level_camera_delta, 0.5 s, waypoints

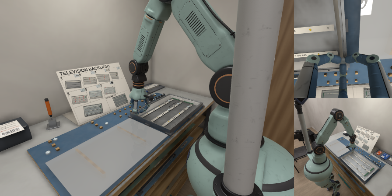R -41 389 745, -1 100 0, -96 -1 -28, 11, tips 0 -13 132, 12 7 132, -12 7 132. Base. Camera 440, 1 37 93, 100 -1 0

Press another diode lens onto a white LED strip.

R687500546500500499489t500505497i492496494m508495495 B500500500
